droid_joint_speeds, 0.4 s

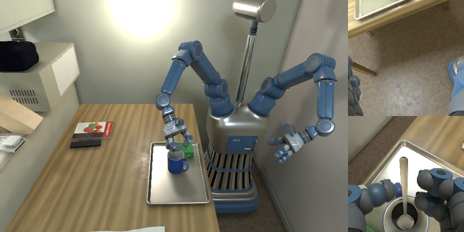R joints 36 18 -3 99 48 45 -16, 505 -414 173, 66 38 -65, 50 -87 0, 20, tips 0 -22 108, 15 21 110, -15 21 110. L joints -5 37 -8 99 48 58 -49, 494 19 139, -2 -81 -58, -96 18 -22, 115, tips 0 72 116, 15 -71 117, -15 -71 117. Torso joints 37. Camera 1251 -489 833, -83 4 -56, 4 100 2

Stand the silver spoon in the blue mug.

[0.09, -0.32, -0.11, -0.05, -0.18, 0.39, 0.17, 0.82, 0.000, 0.000, 0.000, 0.000, 0.000, 0.000, 0.000, 0.000, 0.000, 0.00, 0.00, 0.00, 0.00, 0.00, 0.00, 0.00, 0.00, 0.000, 0.000, 0.000, 0.000, 0.000, 0.000, 0.000, 0.000, 0.000, 0.000]
